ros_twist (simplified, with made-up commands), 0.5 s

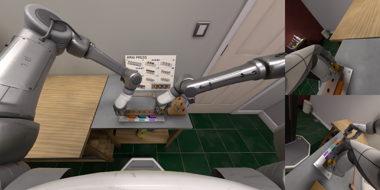R 447 -123 78, 0 -1 -100, -21 98 -1, 18, tips 16 32 133, 27 65 134, 6 69 135, -11 43 67. L 445 126 78, 0 -1 -100, 78 -62 1, 18, tips 15 -31 133, 26 -69 135, 7 -63 134, -11 -44 68. Base. Head 0 50. Camera 132 -1 608, 64 0 -77, 0 -100 0

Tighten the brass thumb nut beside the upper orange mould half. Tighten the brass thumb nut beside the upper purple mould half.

right_twist: {linear: {x: -0.001, y: 0.001, z: 0.001}, angular: {x: 0.01, y: 0.00, z: -0.33}}
right_gripper: {position: 0.021}
right_thumb: {thumb_x: -0.010, thumb_y: -0.082, thumb_z: 0.039}
right_index: {index_x: 0.008, index_y: 0.041, index_z: 0.018}
right_middle: {middle_x: 0.007, middle_y: 0.050, middle_z: 0.024}
right_ring: {ring_x: 0.000, ring_y: 0.000, ring_z: 0.004}
left_twist: {linear: {x: 0.001, y: 0.000, z: 0.000}, angular: {x: 0.00, y: 0.00, z: -0.33}}
left_gripper: {position: 0.021}
left_thumb: {thumb_x: -0.010, thumb_y: 0.084, thumb_z: 0.038}
left_index: {index_x: 0.007, index_y: -0.047, index_z: 0.018}
left_middle: {middle_x: 0.001, middle_y: -0.039, middle_z: 0.020}
left_ring: {ring_x: 0.000, ring_y: -0.001, ring_z: 0.002}
cmd_vel: {linear: {x: -0.001, y: 0.000}, angular: {z: -0.001}}
head: {pan: 0.00, tilt: 0.00}
